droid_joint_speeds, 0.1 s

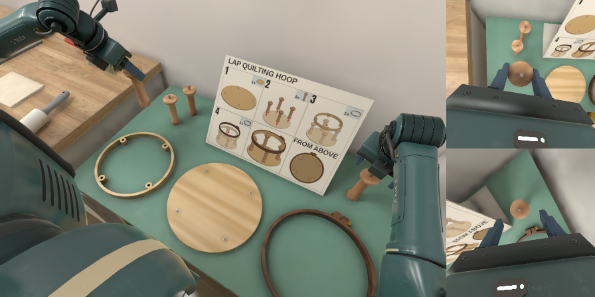R joints 42 50 -31 79 -132 83 29, 564 -444 165, 32 -11 -94, -33 -94 0, 76. L joints 59 53 -52 124 -121 92 49, 467 204 286, 47 -9 -88, -18 -98 0, 46. Torso joints 505. Base. Camera 121 -280 658, 52 31 -80, 50 -86 -1

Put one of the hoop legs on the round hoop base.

[0.00, 0.00, 0.00, 0.00, 0.00, 0.00, 0.00, 0.31, -0.11, -0.38, -0.26, 0.39, -0.24, 0.05, 0.18, 0.67, 0.000, 0.000, 0.000, 0.00]
